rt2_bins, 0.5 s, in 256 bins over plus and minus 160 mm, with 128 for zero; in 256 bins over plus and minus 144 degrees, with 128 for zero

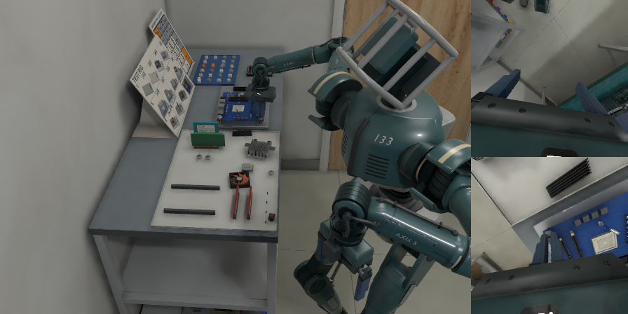R 55 -630 912, 0 0 -100, 66 -75 0, 7. L 413 262 1115, 0 0 -100, 0 100 0, 110. Base. Camera 880 701 1916, -37 -70 -62, -87 49 -4

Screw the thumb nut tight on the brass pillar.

0 128 128 124 128 128 160 235 128 128 128 128 128 128 0 128 128 128
